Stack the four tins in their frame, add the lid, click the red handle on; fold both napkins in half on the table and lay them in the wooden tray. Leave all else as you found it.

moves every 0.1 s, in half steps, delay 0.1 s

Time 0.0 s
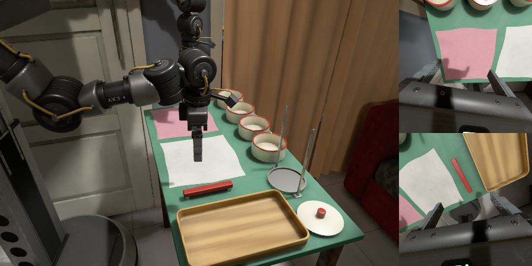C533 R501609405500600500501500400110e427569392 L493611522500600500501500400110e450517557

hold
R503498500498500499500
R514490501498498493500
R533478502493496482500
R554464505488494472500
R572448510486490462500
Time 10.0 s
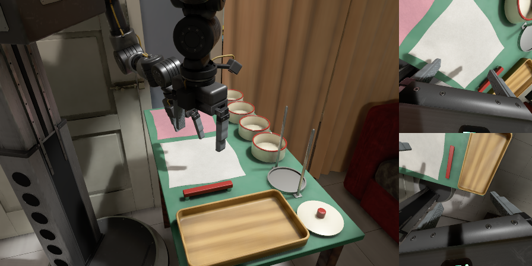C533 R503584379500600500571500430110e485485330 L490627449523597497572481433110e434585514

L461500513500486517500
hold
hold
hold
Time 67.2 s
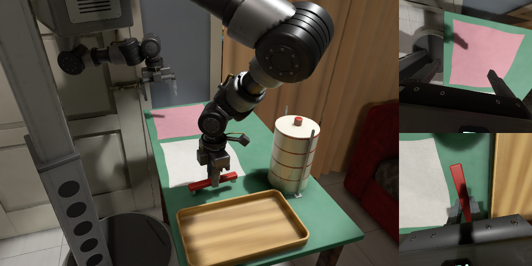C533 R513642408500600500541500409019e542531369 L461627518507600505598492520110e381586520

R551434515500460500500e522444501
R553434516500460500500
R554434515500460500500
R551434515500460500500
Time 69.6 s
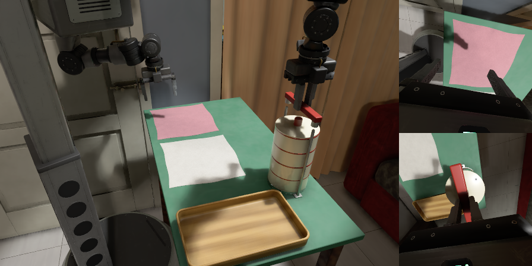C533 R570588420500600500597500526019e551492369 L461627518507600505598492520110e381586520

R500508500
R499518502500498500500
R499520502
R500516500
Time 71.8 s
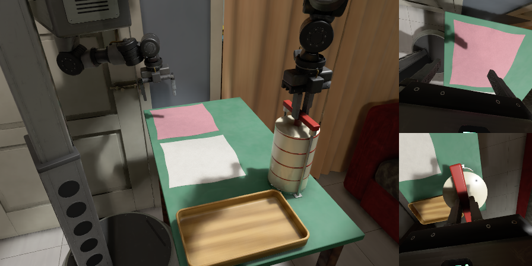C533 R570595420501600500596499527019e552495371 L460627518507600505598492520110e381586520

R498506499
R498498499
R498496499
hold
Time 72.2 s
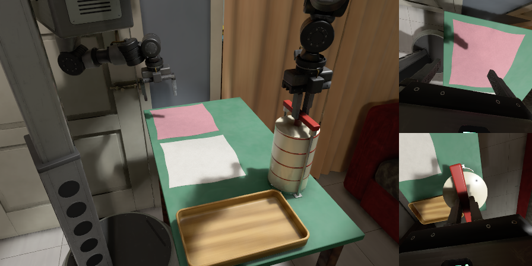C533 R570595420500600500596500527019e552495371 L461627518507600505598492520110e381587520

hold
R500498500499500502515
R500500500
hold
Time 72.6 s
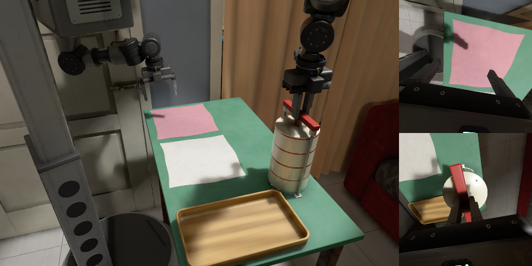C533 R570595420500600500596500527019e552495371 L461627518507600505598492520110e381586520

R498498499
R496474502
R490452510500500500512
R462454534
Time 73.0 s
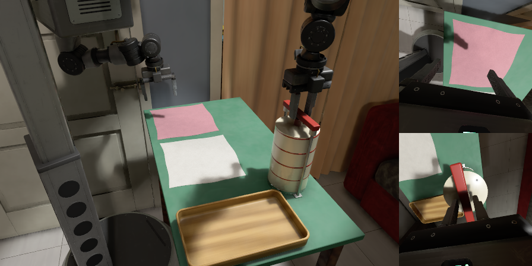C533 R570593420500600500596500527034e552494371 L461627518507600505598492520110e381586520

R432474559
R416490575e519494556
R413498578e521494570
R412508579
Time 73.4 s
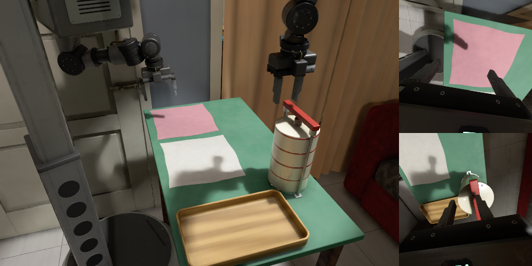C533 R559587430500600500596500527046e554492376 L461627518507600505598492520110e381586520

R413522575
R418538571
R422552567
R426562564
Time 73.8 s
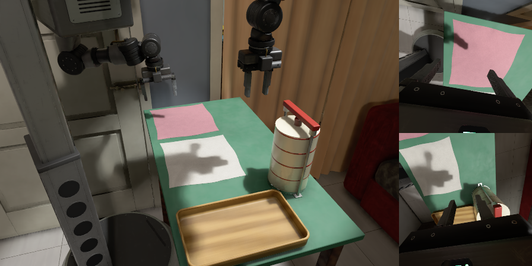C533 R542591445500600500596500527046e558495394 L461627518507600505598492520110e381586520

R428568564502502501500e495556598
R428568564
R428568561
R427568563
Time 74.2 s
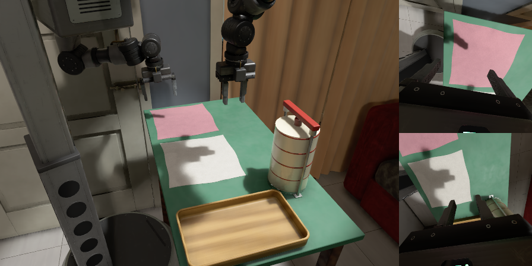C533 R527604458500600500597500526046e557506413 L461627518507600505598492520110e381586520

R427568563 L500502503500500500460
R427566563 L510510520499498502460
R428566564e452558589 L522520538498498503460
R430566562500500500500 L531528555496498505460
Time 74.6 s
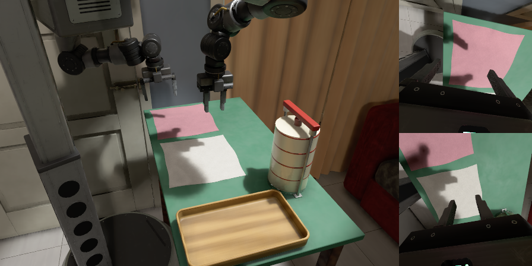C533 R512617471500600500597500526046e550520432 L462628519507600505598493521104e382586519

R428568564 L537532564496496505460
R431566561 L540534571496496505470
R436560557 L541534570496496505500
R448552544 L536532563496496505500
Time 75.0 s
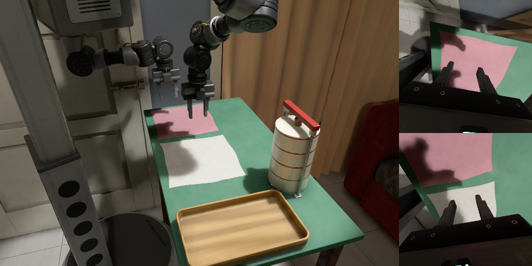C533 R498631483500600499597501526046e539532448 L469634531503600502597497523047e391586516

R465542531 L529530551498496503500
R480536517 L520530537
R487532511 L513528522
R495520504 L506518509
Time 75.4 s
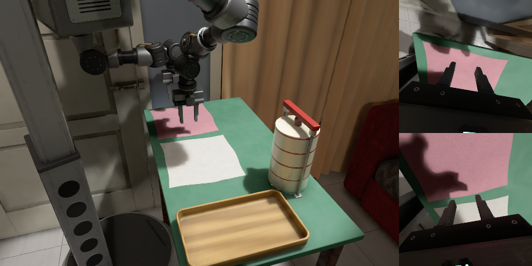C533 R490640490500600499597501526046e529539455 L475640542500600500597500525046e402585516

R497508500 L502506501500500500500
hold
hold
hold
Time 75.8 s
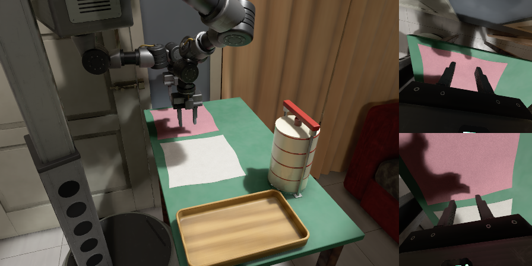C533 R489643491500600500597500526046e528541455 L475643543500600500597500526046e403585516

R501518498e495504504 L500518500
R502538497 L502538501
R502548497 L501548498
R501546498 L502546501
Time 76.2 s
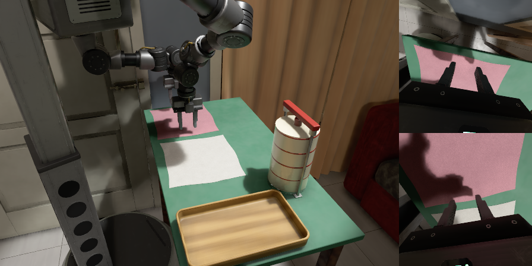C533 R490648491500600500597500526046e527542455 L476648543500600500597500526046e404585515

R500536497 L500536500
R500526497 L500526500
R500514500 L498514499
hold
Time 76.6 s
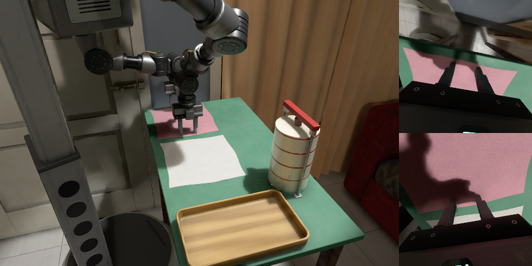C533 R490654490500600500597500526046e524547454 L476654544500600500597500526046e405584515

hold
R500510500500502500490 L500508500499500502490
R500510500500502500490 L498506499500500500490
R500510500500500500490 L498506499500500500490
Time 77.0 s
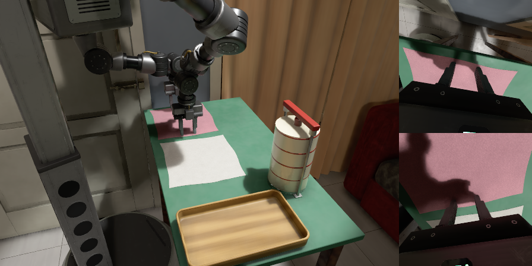C533 R489654490500600500597500525037e524547454 L476654544500600500597500526043e406584515

R503510500500500500490 L498506499500500500490
R503510500500500500490 L500506500500500500490
R503510500500500500490 L500506500500500500490
R503510500500500500490 L502506501500500500490
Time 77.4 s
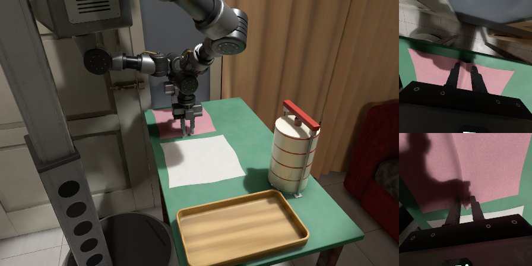C533 R489654490500600500597500526019e523547454 L476654543500600501597500525020e405584515

R503510500500500500490 L502506501500500500490
R503510500500500500493 L502506501500500500492
R503510500500500500495 L500506500499500502495
hold
